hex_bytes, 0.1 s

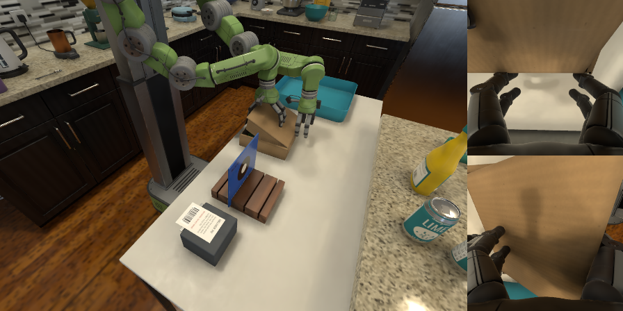R 149 532 780, 9 100 -4, -89 10 45, 121, tips 19 -71 144, 18 66 145, -18 67 145, -18 -71 143. L 323 566 773, 12 99 -5, 46 -1 89, 88, tips 18 52 147, 18 -51 147, -18 -52 147, -18 52 147. Base. Camera 1443, 1 69 72, 100 -2 0

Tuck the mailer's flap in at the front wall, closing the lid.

8058028127BD8028002288008008008008107FB8008118068007F480180080080080080080045D8008008008007EB803800800800800800800800800800
